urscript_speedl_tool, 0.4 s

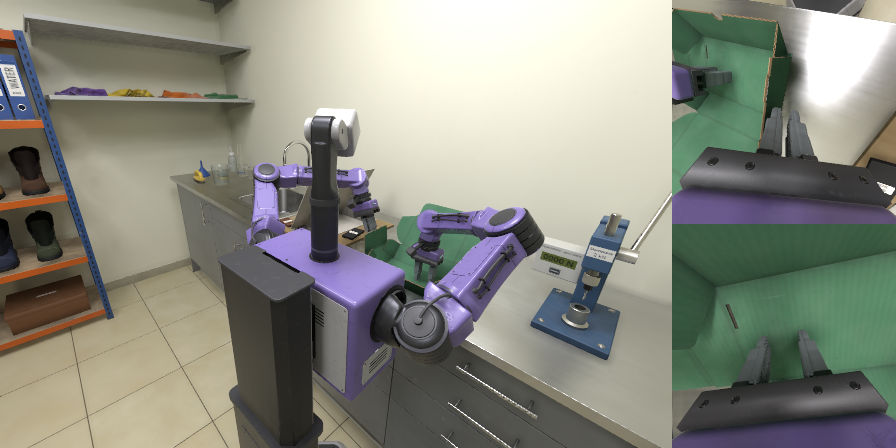R 317 564 899, 1 100 0, -73 0 68, 39. L 147 461 1055, 29 92 -28, -66 40 63, 11. Base. Camera 579, 1 37 93, 100 -2 0

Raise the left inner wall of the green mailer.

speedl(in_tool([0.000, 0.000, 0.000, 0.00, 0.00, 0.00]), a=5) # right
rq_move(148) # right
speedl(in_tool([0.001, -0.140, 0.088, 0.15, 0.00, 0.00]), a=5) # left
rq_move(224) # left
set_base([0.000, 0.000, 0.000])
